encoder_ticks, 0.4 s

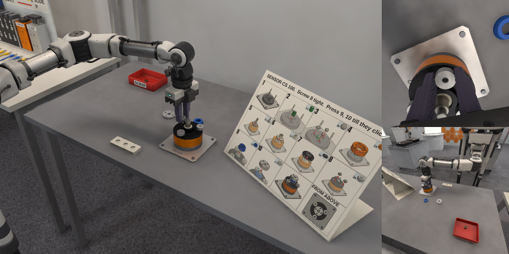R joints -3 95 88 84 -94 -93 19, 692 -367 91, 0 0 -100, 99 -17 0, 24. Torso joints 662. Base. Camera -76 -909 693, 69 46 -57, 55 -83 0
2015,3127,3048,2999,973,995,2261,24,662,0,0,2048

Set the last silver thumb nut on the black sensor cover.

2015,3121,3051,3001,979,1000,2260,14,662,0,0,2048
